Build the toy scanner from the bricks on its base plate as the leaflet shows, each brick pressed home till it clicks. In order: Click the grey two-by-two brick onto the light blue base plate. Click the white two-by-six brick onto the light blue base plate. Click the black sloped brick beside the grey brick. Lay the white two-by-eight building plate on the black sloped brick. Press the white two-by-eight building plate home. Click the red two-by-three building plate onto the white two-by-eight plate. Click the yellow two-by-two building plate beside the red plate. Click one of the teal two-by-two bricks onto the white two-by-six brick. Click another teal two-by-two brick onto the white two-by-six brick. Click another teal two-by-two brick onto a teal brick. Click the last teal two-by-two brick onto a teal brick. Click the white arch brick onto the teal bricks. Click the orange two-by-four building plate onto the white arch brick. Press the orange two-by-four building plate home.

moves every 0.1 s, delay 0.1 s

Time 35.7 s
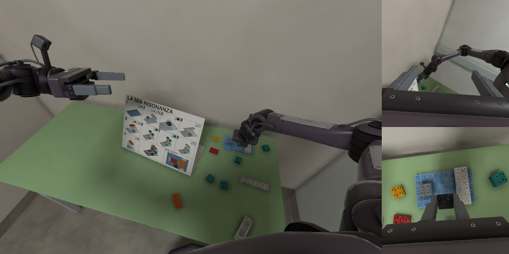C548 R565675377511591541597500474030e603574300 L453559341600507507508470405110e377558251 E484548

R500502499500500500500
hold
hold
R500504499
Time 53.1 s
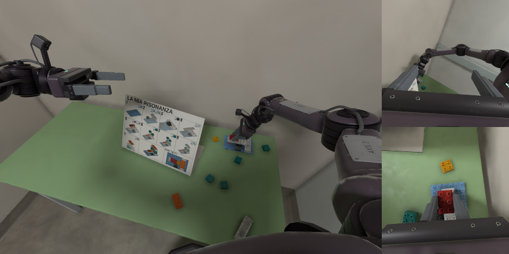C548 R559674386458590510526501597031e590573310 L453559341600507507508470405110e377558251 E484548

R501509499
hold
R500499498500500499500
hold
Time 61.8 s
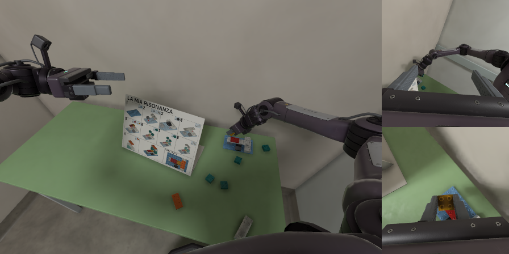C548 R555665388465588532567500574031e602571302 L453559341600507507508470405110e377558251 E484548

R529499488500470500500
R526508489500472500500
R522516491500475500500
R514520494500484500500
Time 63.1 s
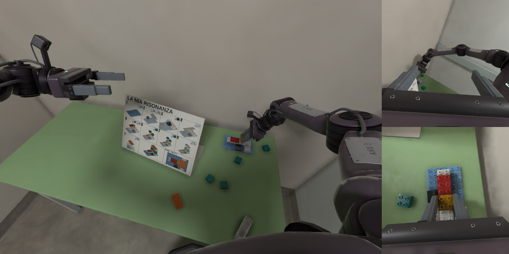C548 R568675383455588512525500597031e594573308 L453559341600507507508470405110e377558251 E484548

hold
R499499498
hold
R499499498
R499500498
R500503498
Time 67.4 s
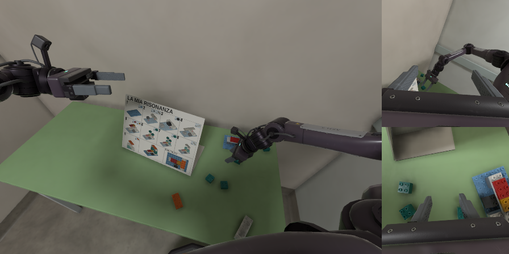C548 R541670348465591522554500584059e614567289 L453559341600507507508470405110e377558252 E484548

R466503457499510499503
R467509463499509498500
R474513475499507499500
R485515490500503500500
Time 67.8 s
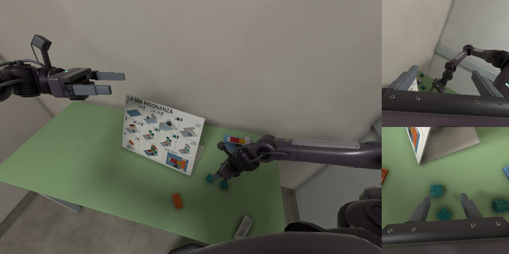C548 R527672331470592525566500575062e611573292 L453559342600507507508470405110e377558252 E484548

R494513499
hold
hold
hold
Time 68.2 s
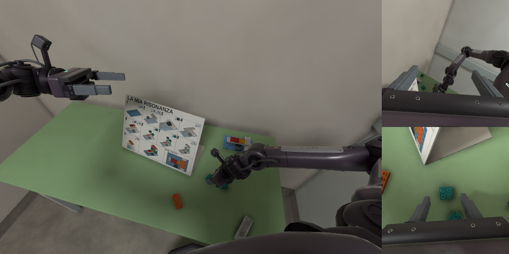C548 R524676330471592526567500574062e609575292 L453559341600507507508470405110e377558252 E484548

hold
hold
hold
R501500500
hold
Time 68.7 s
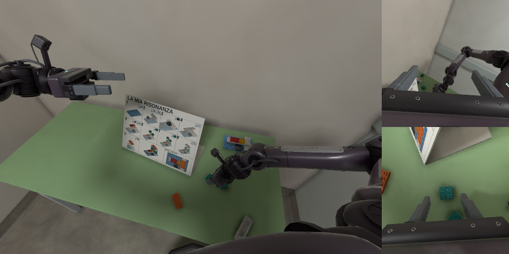C548 R524676331471592526567500574062e609575293 L453559341600507507508470405110e377558252 E484548

hold
hold
R499503500500500500493
R497508502500500500484
R495515504
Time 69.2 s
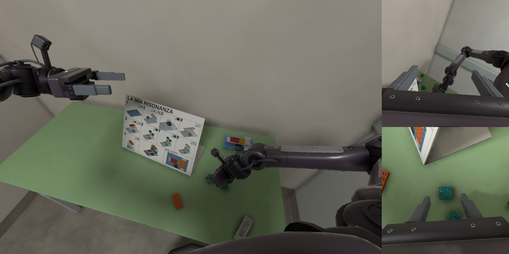C548 R524678331471592526567500575062e608576293 L453559341600507507508470405110e377558252 E484548

R495518505
R495515503
R496510502
R499505500
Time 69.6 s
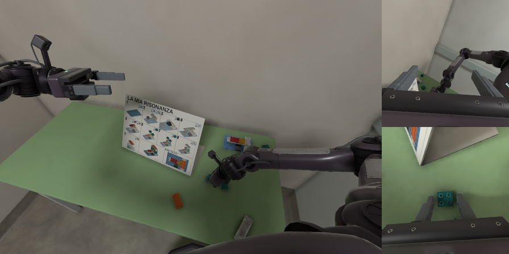C548 R522685333471592526567500575046e605581295 L453559341600507507508470405110e377558252 E484548

R500501499500500500460
R500500499500500500460
R500500500500500500469
hold
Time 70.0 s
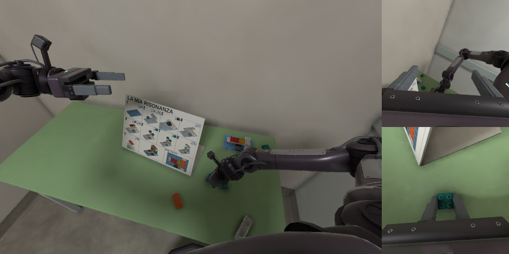C548 R522686334471592526567500575031e604581295 L453559341600507507508470405110e377558252 E484548

R500498499
R500490499e500494504
R503481502500502500500
R517476513500510500500
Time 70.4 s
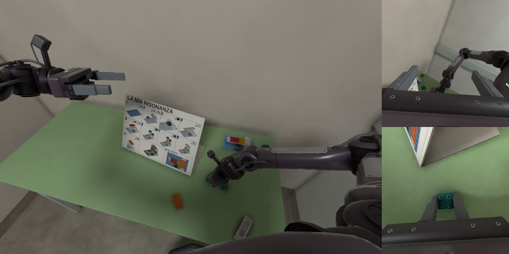C548 R522681334471592526568500574030e606578296 L453559341600507507508470405110e377558252 E484548

R532475524500518500500
R543481532500524500500
R549488537500528499500
R551491539500530499500
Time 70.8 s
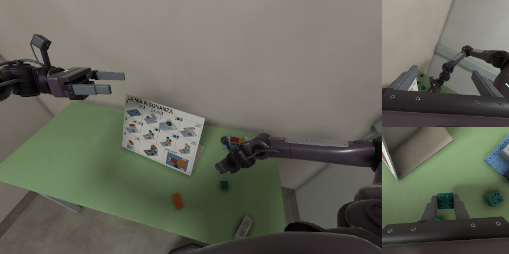C548 R540673347482592534589500546030e611572292 L453559341600507507508470405110e377558252 E484548

R551491539500530500500
R551491538501530500500
R551491536501530499500
R549492535500529499500
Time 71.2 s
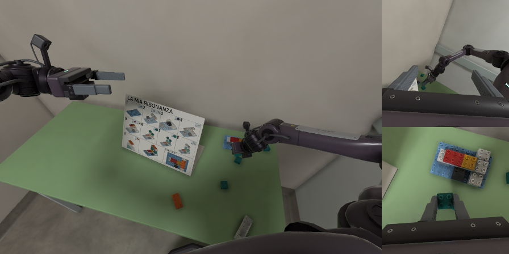C548 R562670365499592539600500501030e612570291 L453559341600507507508470405110e377558252 E484548

R544496532500526500500
R528506520500516500500
R512513508500507499500
R503510501
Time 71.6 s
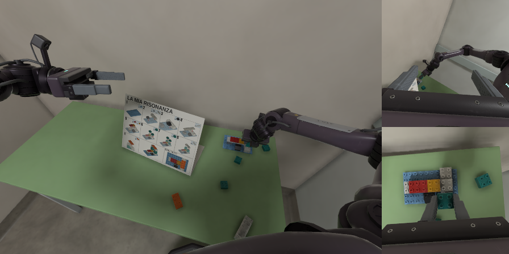C548 R575672374509592537597500475030e609572294 L453559341600507507508470405110e377558251 E484548

hold
hold
hold
hold
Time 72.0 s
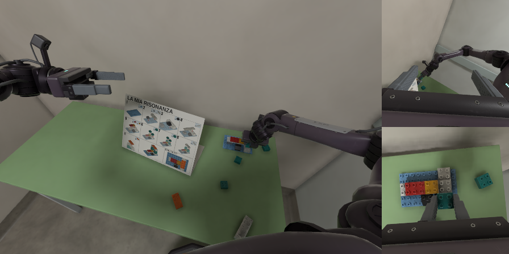C548 R576673374510592537597500475030e609573294 L453559341600507507508470405110e377558251 E484548

hold
hold
R499499498
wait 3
R500503499
R501508498
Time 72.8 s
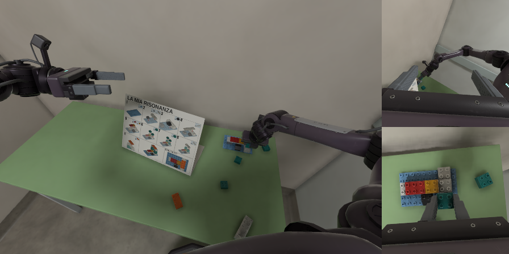C548 R576673374510592537597500475030e609573294 L453559341600507507508470405110e377558252 E484548

R501510498e496502504
R500509499
R499505500
R500502500
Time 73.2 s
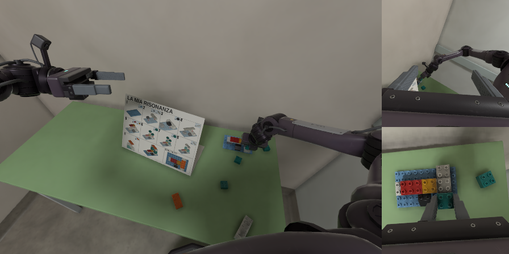C548 R576678374510592537597500475030e608574295 L453559341600507507508470405110e377558252 E484548

R500500499
R500501499
R500504499
R500506499
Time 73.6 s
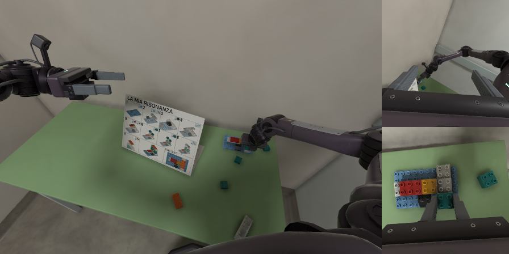C548 R576678374510592538597500475030e607574295 L453559341600507507508470405110e377558252 E484548

R500508499
R500509500
R500507499499500501500
hold
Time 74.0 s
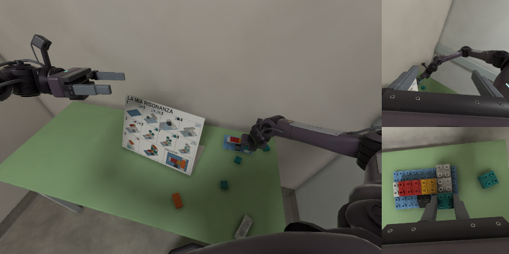C548 R576679375510592538597500475030e607575297 L453559342600507507508471405110e377559253 E484548

R500504499
R500502498
R500501498500500500500
hold
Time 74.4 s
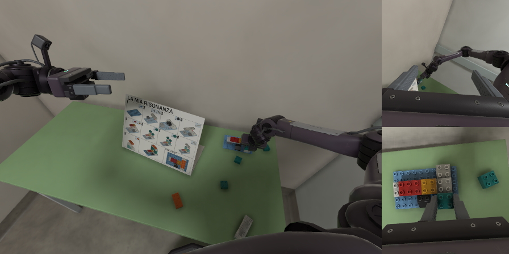C548 R576679375510592538597500475030e607575295 L453559342600507507508470405110e377558252 E484548

hold
hold
R500501499500500500510
hold
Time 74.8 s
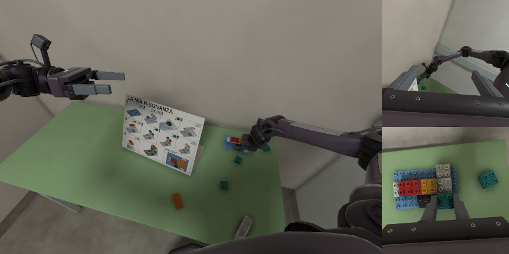C548 R576679374510592538597500475030e607575295 L453559341600507507508470405110e377558252 E484548

hold
hold
hold
hold
R499498498
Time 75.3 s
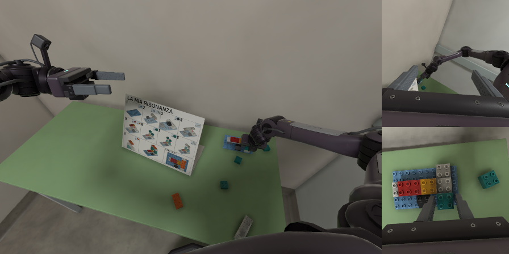C548 R576680374510592538597500475040e607575295 L453559341600507507508470405110e377558251 E484548

R500492498
R500483499
R498470498500501500500
R495461493500502500517
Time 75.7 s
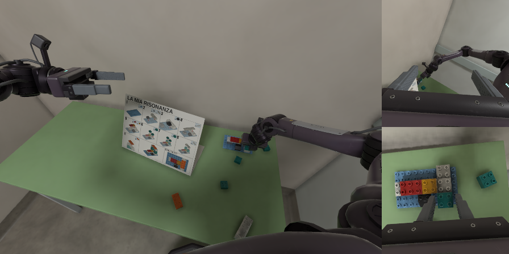C548 R576675374510592538597500474040e609572294 L453559341600507507508470405110e377558251 E484548

R484465480501507500500
R473477467501512499521
R467492461502514499500
R467506462502514499500
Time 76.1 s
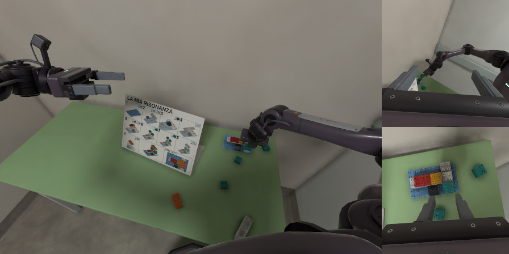C548 R568662364515591538593500462049e611570293 L453559341600507507508470405110e376558252 E484548

R476523471501512499500
R486533484500508499500
R495530494500504500500
R500519500e493505505
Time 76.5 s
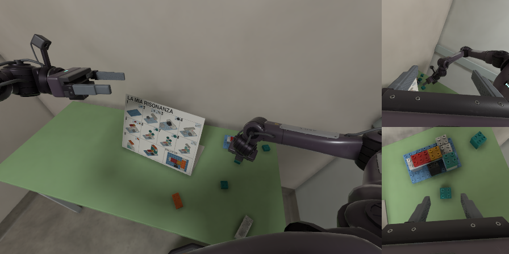C548 R559673354522591536586500449061e605578296 L453559341600507507508470405110e377558252 E484548

R502508500
R500501500
hold
hold
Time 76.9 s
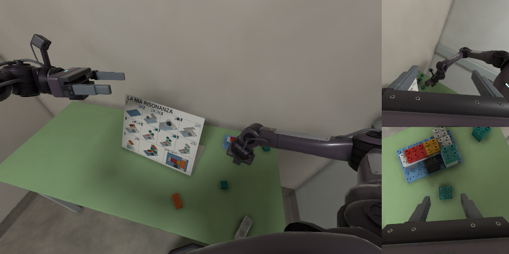C548 R559676355522591536586500448061e605578297 L453559341600507507508470405110e377558252 E484548

R501503501500500500494
R503508503500500500485
R504514504500499500500
R505518506
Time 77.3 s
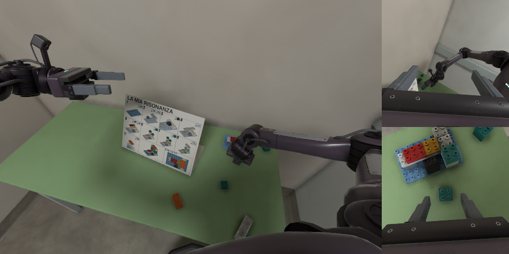C548 R560680356522591536586500449055e604579297 L453559341600507507508470405110e377558252 E484548

R505515506
R503509504
R501504501
R500502499500500500460
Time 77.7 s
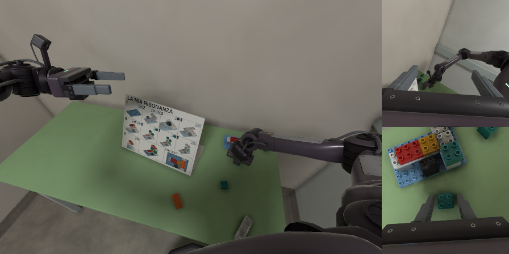C548 R561685358521591536586500449046e602580298 L453559341600507507508470405110e377558252 E484548

R500500499500500500460
R500499499500500500468
hold
R500498500
R500491499
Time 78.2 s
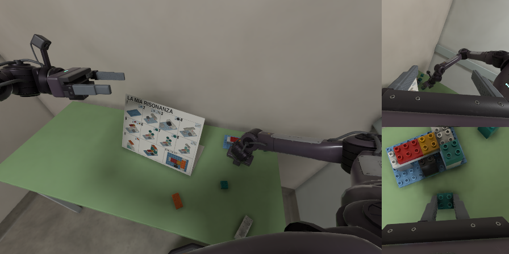C548 R561685358521591536586500449031e602581298 L453559341600507507508470405110e377558252 E484548

R501481500
R504467505500498500500
R508458514500496500500
R517462528500493500500
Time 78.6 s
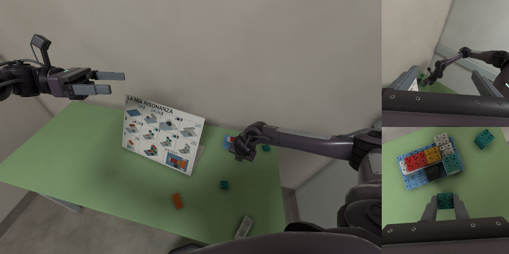C548 R563672361520591537588500452031e606575296 L453559341600507507508470405110e377558252 E484548

R524472540500489500500
R528481548500488500500
R529489549500488500500
R524504541501489500500
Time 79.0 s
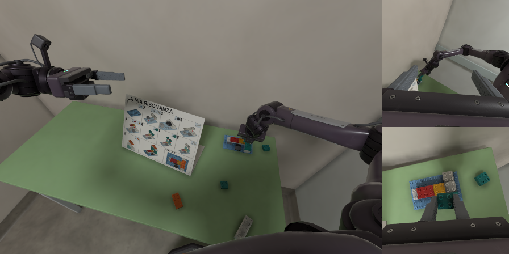C548 R575664381514591539595500467031e607571297 L453559341600507507508470405110e377558252 E484548

R518517530501492500500
R510521515501496500500
R503518504
R500510498
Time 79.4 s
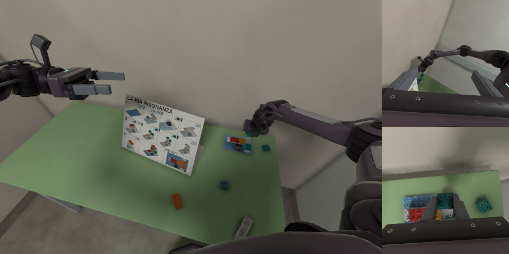C548 R580672390510591541597500475031e603574300 L453559341600507507508470405110e377558251 E484548

hold
R499499498
hold
R499500499
R499504499
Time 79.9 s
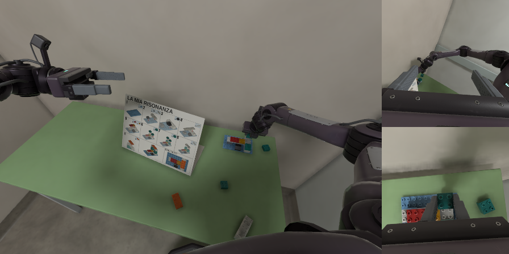C548 R580673390510591541597500475031e602575300 L453559341600507507508470405110e377558251 E484548

R499508499
R499510499
R500509499
R500506498
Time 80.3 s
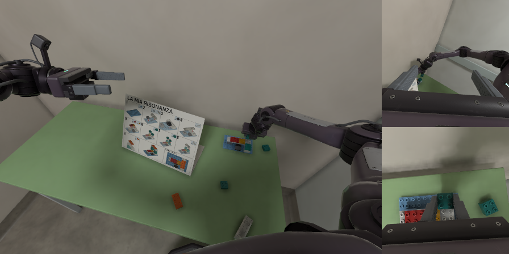C548 R580677390510591541597500475031e601577301 L453559341600507507508470405110e377558251 E484548

hold
R499500498
R500501498
R500503499
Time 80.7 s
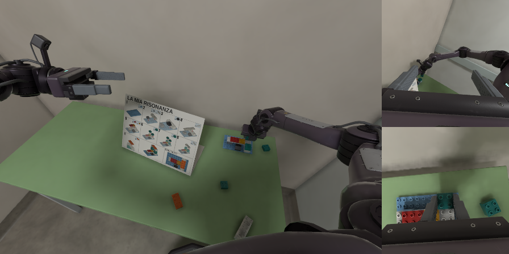C548 R580678390511591541597500475031e601577301 L453559341600507507508470405110e377558251 E484548

R500506499
R500508500499500500500
R500509500
hold
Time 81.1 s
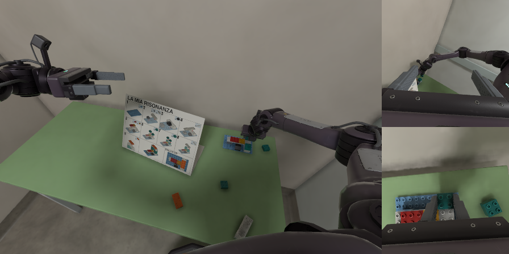C548 R580679391511591541597500475031e600578302 L453559342600507507508470405110e377558252 E484548

hold
R500504498
R500502498500499500500
R500501498
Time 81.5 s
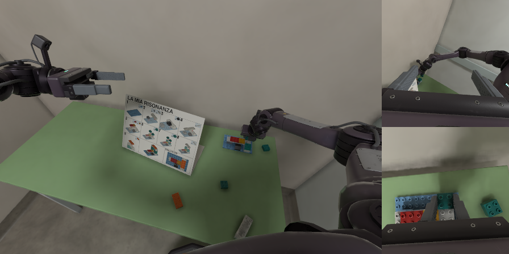C548 R580679390511591541597500475031e600578302 L452559342600507507508470405110e377558252 E484548

hold
hold
hold
R500501498500500500510
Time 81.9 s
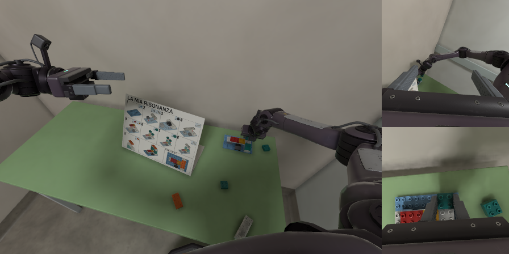C548 R580679390510591541597500475031e600578301 L453559341600507507508470405110e377558252 E484548

hold
hold
hold
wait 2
R499497499
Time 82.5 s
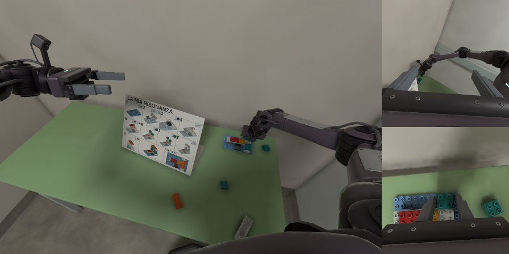C548 R580680390510591541597500475041e600578301 L453559341600507507508470405110e377558251 E484548

R499489499
R498479498
R491466491500499500503
R480459482499498500509
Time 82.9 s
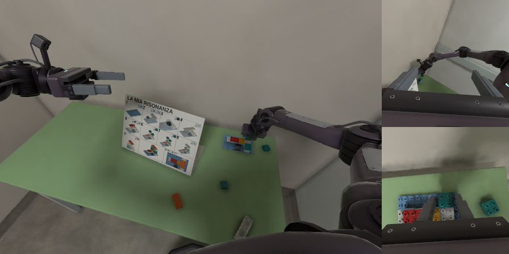C548 R579673389510591541597500475041e604574299 L453559341600507507508470405110e377558251 E484548

R467466471499497500500e510486495
R456478462499497500515e505491498
R452485457499496500500
R453488454499496500505
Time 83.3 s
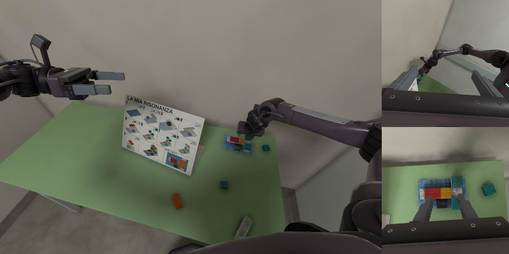C548 R563660376508591541598500480056e608569297 L453559341600507507508470405110e377558252 E484548

R458492450499496500500
R463495446499495500500
R470501442499495500500
R476506439499496500500
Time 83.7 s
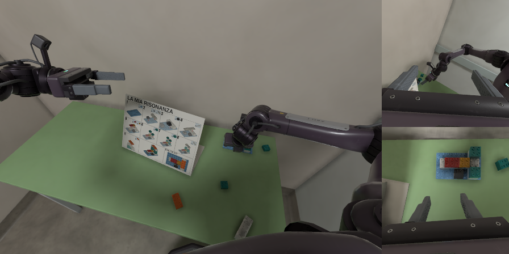C548 R546657354505591541599500487061e608571296 L453559341600507507508470405110e377558252 E484548

R483511438499496500500
R488516439499496500500
R492526449499496500500
R494535462499497500500e498511497
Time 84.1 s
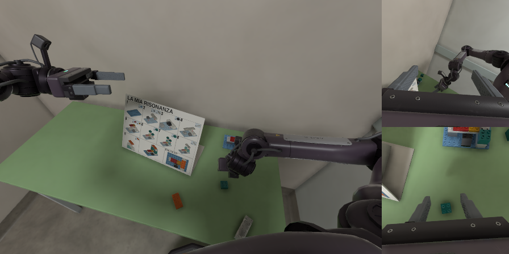C548 R539663328503592540600500493061e610575293 L453559341600507507508470405110e377558252 E484548

R497533481
R499523497
R500512501
hold
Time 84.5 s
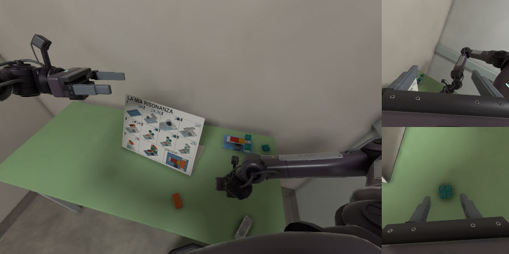C548 R538676321503592539600499494061e608578293 L453559342600507507508470405110e377558252 E484548

hold
hold
R501504501500498501496
R501509504500497501486
